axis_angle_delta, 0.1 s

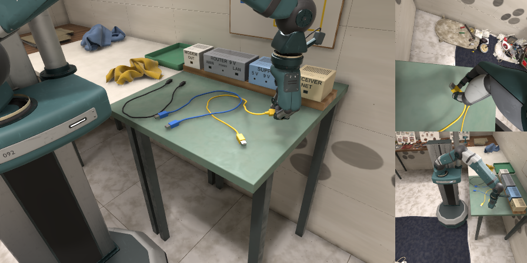R 392 495 65, -51 31 -80, 62 -51 -60, 3, tips 15 34 124, 16 60 125, 7 45 63. Base. Camera 665 -57 417, -59 58 -56, 73 68 -7

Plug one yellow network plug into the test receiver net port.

position: 0.0 0.6 0.0; rotation: 0.31 -0.23 0.92 16.8; gripper: 0.0; thumb: 0.2 1.5 -0.5; index: 0.3 -1.5 -0.6; middle: 0.0 0.0 0.0
base: 0.0 0.0 0.0
